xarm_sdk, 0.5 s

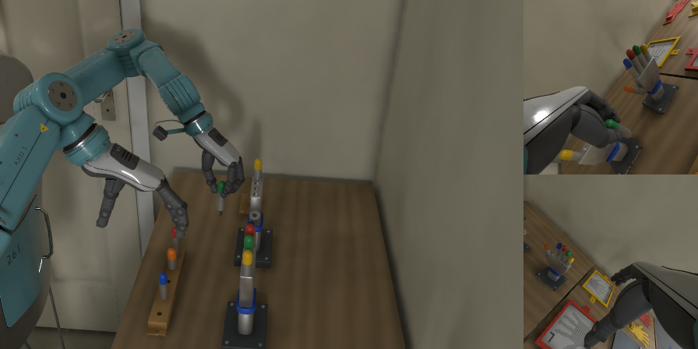R 436 -174 1210, 0 0 -100, 100 0 0, 96, tips 15 -12 123, 21 106 124, 4 106 125. L 519 182 1043, -1 -1 -100, -95 31 0, 10, tips 16 -33 124, 24 -56 125, 7 -59 126. Camera 627 -861 1735, -2 85 -53, 100 5 4
right.set_servo_cartesian([436.4, -174.4, 1209.7, 180.0, -0.1, 90.0])
right.set_gripper_position(850)
right.move_thumb(15.0, -12.0, 123.1)
right.move_index(21.2, 105.6, 124.3)
right.move_middle(4.0, 106.3, 125.3)
left.set_servo_cartesian([519.2, 181.9, 1042.9, 179.8, -0.5, -107.9])
left.set_gripper_position(87)
left.move_thumb(15.7, -32.8, 124.0)
left.move_index(24.0, -56.2, 125.4)
left.move_middle(6.6, -59.0, 125.6)

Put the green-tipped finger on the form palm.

right.set_servo_cartesian([436.6, -174.3, 1209.5, 180.0, 0.0, 90.1])
left.set_servo_cartesian([583.4, 272.6, 1084.1, 180.0, 0.1, -107.9])
left.set_gripper_position(0)
left.move_thumb(16.6, -45.5, 120.0)
left.move_index(22.1, -50.2, 123.3)
left.move_middle(6.2, -52.1, 122.7)
